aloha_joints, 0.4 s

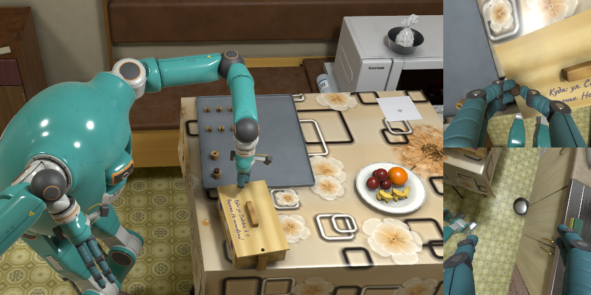R joints -18 89 92 137 113 -106 94, 286 -377 1083, 39 -1 -92, 62 -73 28, 126, tips 0 -75 146, 12 74 147, -12 74 147. L joints 98 62 -69 109 -92 93 -13, 475 173 861, -1 7 -100, 15 -99 -8, 5, tips 0 11 144, 12 -10 146, -12 -11 146. Torso joints 405. Base. Camera 775 -1070 2241, -21 69 -70, 95 32 3
[1.707, 1.085, -1.200, 1.905, -1.601, 1.621, -0.219, 0.04, 0.000, 0.011, 0.144, 0.012, -0.010, 0.146, -0.012, -0.011, 0.146, -0.320, 1.551, 1.610, 2.395, 1.978, -1.852, 1.645, 1.00, 0.000, -0.075, 0.146, 0.012, 0.074, 0.147, -0.012, 0.074, 0.147, 0.405, 0.000, 0.000, 0.000]

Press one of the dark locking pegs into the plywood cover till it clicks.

[1.692, 1.082, -1.209, 1.902, -1.616, 1.607, -0.222, 0.00, 0.000, -0.012, 0.132, 0.012, 0.008, 0.137, -0.012, 0.008, 0.137, -0.320, 1.554, 1.610, 2.393, 1.978, -1.852, 1.646, 1.00, 0.000, -0.075, 0.146, 0.012, 0.074, 0.147, -0.012, 0.074, 0.147, 0.405, 0.000, 0.000, 0.000]
